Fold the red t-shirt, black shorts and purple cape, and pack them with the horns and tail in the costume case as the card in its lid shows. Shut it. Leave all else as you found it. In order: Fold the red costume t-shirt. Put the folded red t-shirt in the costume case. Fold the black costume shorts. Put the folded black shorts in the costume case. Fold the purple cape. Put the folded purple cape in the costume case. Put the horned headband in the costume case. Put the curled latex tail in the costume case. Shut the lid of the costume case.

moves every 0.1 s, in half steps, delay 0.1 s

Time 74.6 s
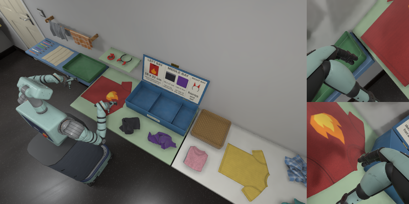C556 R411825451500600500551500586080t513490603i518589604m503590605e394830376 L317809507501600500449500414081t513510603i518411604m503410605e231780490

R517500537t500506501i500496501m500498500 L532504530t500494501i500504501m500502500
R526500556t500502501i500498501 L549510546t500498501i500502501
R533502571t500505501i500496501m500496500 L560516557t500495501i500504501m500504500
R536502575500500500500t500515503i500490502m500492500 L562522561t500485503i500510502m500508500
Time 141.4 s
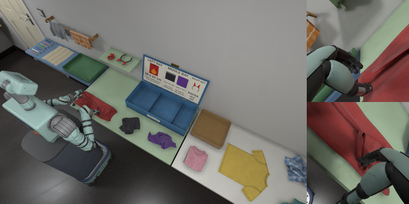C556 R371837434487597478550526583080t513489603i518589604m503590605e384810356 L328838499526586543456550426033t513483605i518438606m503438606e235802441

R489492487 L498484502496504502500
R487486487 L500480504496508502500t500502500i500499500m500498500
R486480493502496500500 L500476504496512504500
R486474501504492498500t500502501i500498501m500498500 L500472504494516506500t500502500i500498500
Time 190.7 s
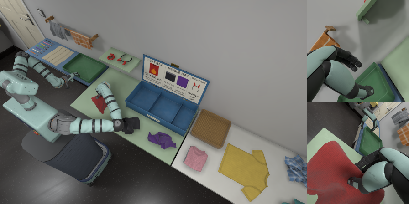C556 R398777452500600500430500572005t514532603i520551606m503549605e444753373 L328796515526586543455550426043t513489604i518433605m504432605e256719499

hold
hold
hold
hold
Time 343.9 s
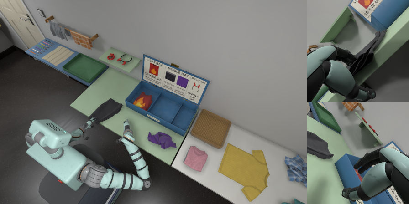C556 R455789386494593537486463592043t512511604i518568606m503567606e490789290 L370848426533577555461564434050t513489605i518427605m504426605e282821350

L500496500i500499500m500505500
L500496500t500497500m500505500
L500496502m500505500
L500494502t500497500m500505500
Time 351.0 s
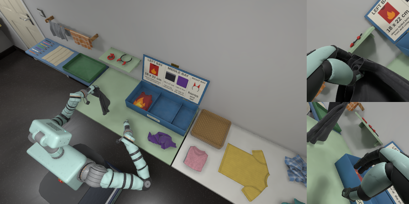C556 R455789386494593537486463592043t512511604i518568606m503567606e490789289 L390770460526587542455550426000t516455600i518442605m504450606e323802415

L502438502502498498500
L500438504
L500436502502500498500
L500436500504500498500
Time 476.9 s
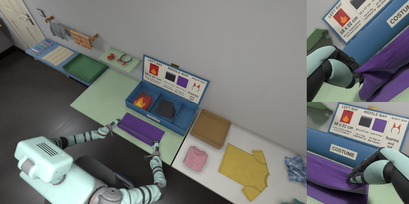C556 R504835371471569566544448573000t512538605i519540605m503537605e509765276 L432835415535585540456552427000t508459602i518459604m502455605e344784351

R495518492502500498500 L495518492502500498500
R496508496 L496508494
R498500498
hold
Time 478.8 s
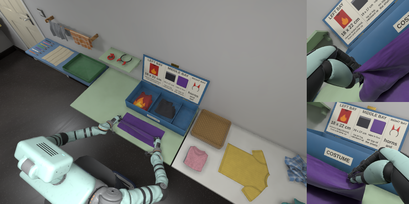C556 R508824377474573563545451575000t512538605i519541605m503537605e513761274 L435824421532587537455548425000t508459602i518459604m502455605e343779359

R516454525494502500500 L516454527494500504500
R516456527494500502500 L516456527494500504500
R516456529494500504500 L516458529494500504500
R520456532494500504500 L518458533494500504500
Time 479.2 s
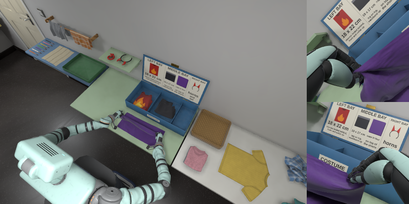C556 R512814384473576559547457577000t512538605i519541605m503538605e517753278 L440814428529590532453543423000t508459602i518459604m502455605e347772369

R521456536494500504500 L521456536494500504500
R521456536492500503500 L521456538494500504500e529458544
R523458538492500503500 L521456538492500505500e531456542
R525460540492500503500 L521460540492500505500e536458535
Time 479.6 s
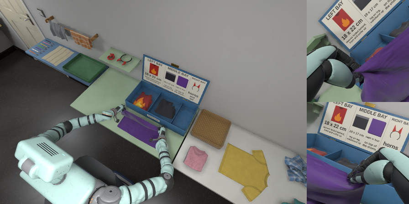C556 R516806392471578555548462579000t512539605i519541605m503538605e519746284 L444806436527592528452538421000t508459602i518459604m502455605e351766376

R523466538492500503500 L523466538492500503500e540460529
R521472536494500504500 L523472536494500504500e542462525
R521484536494500504500 L521482536496500504500
R522492534 L520492534496500502500
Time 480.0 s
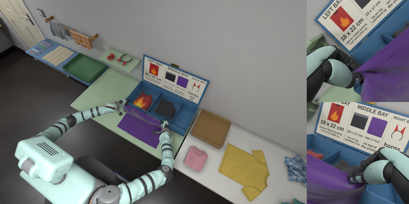C556 R522800400468580551549468581000t512539605i519541605m503538605e518740293 L449800444523595523451532419000t508459602i518458604m501455605e360758383

R522498534496502500500 L520500534496500502500
R520506532496502502500 L518504531496500502500
R514508523 L512506523498500502500
R505512508498500500500 L505510510
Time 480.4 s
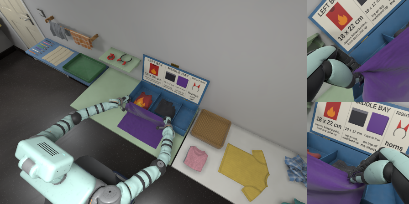C556 R527801408466581548549472582000t512539605i519541605m503538605e509746302 L454801452522596519450528418000t508459602i518458604m501455605e370752385

R495512492 L494510494
R488508479502502498500 L487508481502500498500
R489502481 L489504483
hold
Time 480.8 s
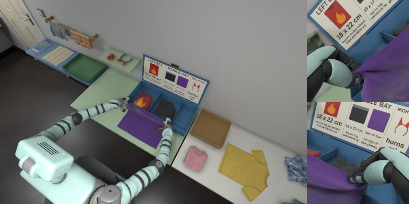C556 R526805407467581549550471582000t512539605i519541605m503538605e507749303 L453804451522595520450529418000t508459602i518458604m501455605e371753384

hold
hold
hold
hold
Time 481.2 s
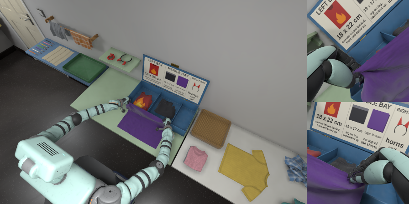C556 R526805407467581549550471582000t512539605i519541605m503538605e507749302 L453804451522595520450529418000t508459602i518458604m501455605e370753384

R496494494
R494494494
hold
hold
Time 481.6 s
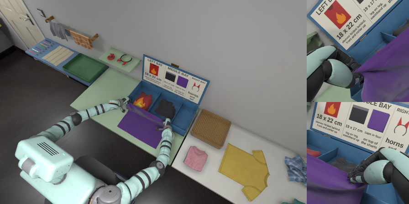C556 R526805406467581549550471582000t512539605i519541605m503538605e508749301 L453804450522595520450529418000t508459602i518458604m501455605e370753384

hold
hold
R489502483502500498500 L487506483
R480510466502500496500 L478514466504500498500
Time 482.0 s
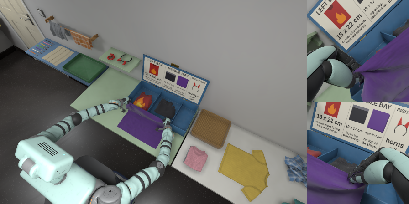C556 R525805405467581549550470582000t512539605i519541605m503538605e509749300 L452805449522595520450529418000t508459602i518458604m501455605e368755383

R477516460504500496500 L479516462506500496500
R477516464506500498500 L478516466504500496500
R478518466504500496500 L478520468504500496500
R478522466504498496500 L478524466506500496500
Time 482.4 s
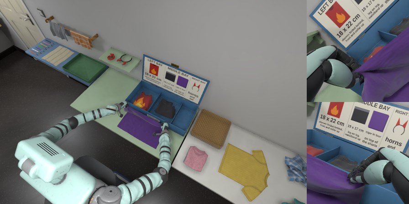C556 R520810398470580552549466580000t512539605i519541605m503538605e513751291 L448810442524594524451533419000t508459602i518458604m501455605e361762379

R478522466506498496500 L478524466506500494500
R476522466508500495500 L478524466506500494500e474528476
R476524466508500495500 L478524466508500495500e476526476
R478524466508500497500 L478526466508500495500e478530470
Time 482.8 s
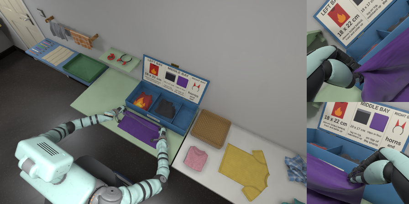C556 R516815392472578556548461579000t512539605i519541605m503538605e512758284 L444815436527592529452539421000t508459602i518458604m502455605e355767375

R478526468508500497500 L480528468506500494500
R480526470508500495500 L482530471506500496500
R482528471508500495500 L482532471508500497500
R482532471508500495500 L482534473508500495500
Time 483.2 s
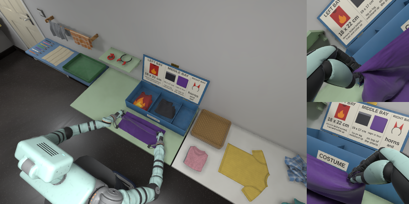C556 R512822385474576560546455577000t512539605i519541605m503538605e501772275 L440822429530589534454544423000t508459602i518459604m502455605e351774368

R484532473508500495500 L482532473508500495500
R484532475508502495500 L482532475508500495500
R484530475508502495500 L484532475508500495500
R486528475508500495500 L484530475508500495500
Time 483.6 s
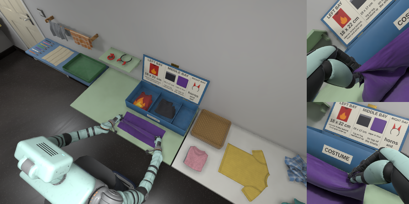C556 R509830379477572565544448573000t512538605i519541605m503538605e481785272 L436831423534585540456552427000t508459602i518459604m502455605e349782356

R486526475508500495500 L484526475508500495500
R484526475509500493500 L484526475508500495500
R486524477509500493500 L486524475510500495500
R486522477508502495500 L486524477510500495500
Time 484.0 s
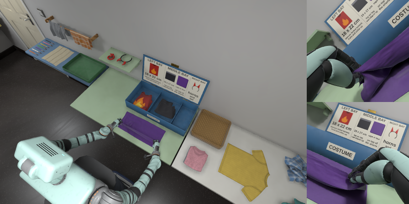C556 R506836374480569569542442570000t512538605i519541605m503538605e473787273 L434836418537582544458557430000t508459602i518459604m502455605e349785349

R488520479508500495500 L487520481508500495500
R491516483508500495500 L489516483508500495500
R493512489506500496500 L493510487506500496500
R495506492 L495504492504500496500
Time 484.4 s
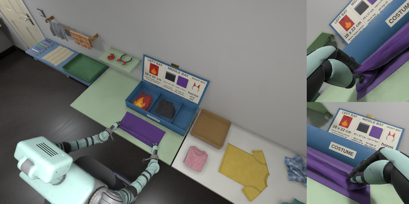C556 R504841370483565574540436566000t512538605i519541605m503538605e468788275 L431841414540577549460563434000t508459602i518459604m502455605e349787345

R496502496502500498500 L496500496
hold
hold
R500496498
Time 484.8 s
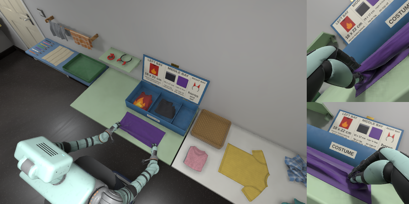C556 R503842370483564575539435565000t512538605i519541605m503538605e468788276 L431842414541576550461564434000t508459602i518459604m502455605e349787345

hold
hold
R500496498494500502500i496480489m502490494 L500498500496500504500t508477487
R500496498488502503500t504526487i497483491m501493495 L498498500489500507500t507484492i499512494m502507496
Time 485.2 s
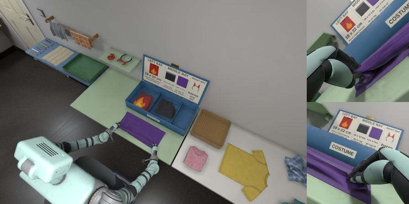C556 R503842370483565574540436566000t512539605i519541605m503538605e468788276 L431842414540577550460564434000t508459602i518459604m502455605e349787345

R500494498482504505500t502507497i499496498m501503499 L498494500485500509500t505499500i500501499m502500499
R500492500477504506500t501500499i499500500m500504500e529500462 L500492500481500511500t505508503i501495501m502498500
R500490502475504508500t500491500i499506500m500509500 L500490500479500512500t505516503i501488501m501493500
R498490504475502508500t501494500i499502500m500505501 L500492500481500513500t506512503i500493501m501498500
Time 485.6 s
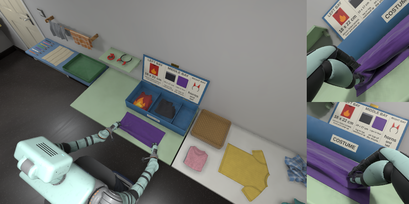C556 R503841370481576562545451575000t513536605i518545606m503543605e474788267 L431841414533586538456550426001t511466604i518453605m503452605e348787344

R495488508479502506500t500490499i499507498m500509500 L502496498481502513500t503512501i500491500m500494500
R491488507484502505500t500489500i499510499m500511500e648420511 L502496500481502511500t500507500i500494500m500495500
R498498494484502505500t500496500i500504500m500504500e628412532 L500496500483500509500t499503500i500497500m500496500
R507502488482502505500t500495500i500506500m500505500 L498494500487500509500t499502499i500497500m500496500
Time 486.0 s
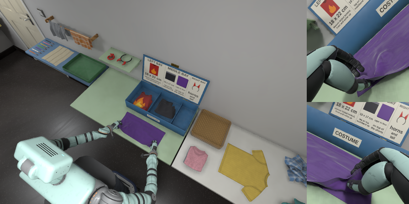C556 R502840371479583551548463580015t513526604i517553605m504554605e502773268 L431841414526593526451536420019t513477605i518445605m503445605e346783352

R505500492486502505500t500496500i500504500m500504500 L498494498489500507500
R500496496m500504500 Lt500501500
R498496498
hold
